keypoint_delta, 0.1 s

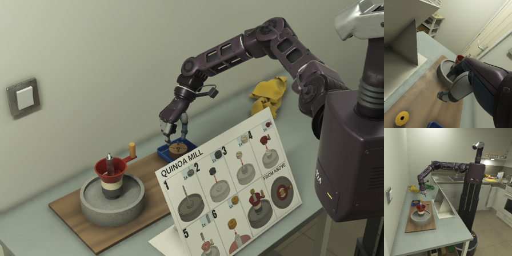R -39 999 1398, 5 98 -19, -72 -9 -68, 25, tips 12 13 104, 13 66 105, 5 36 62, -9 34 55, -18 33 50. Base. Camera 1175, 0 57 82, 100 -1 0

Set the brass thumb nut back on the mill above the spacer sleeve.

R528522500497501525505502506t500500500i501500500m500500500r500500500l500500499 B500500500
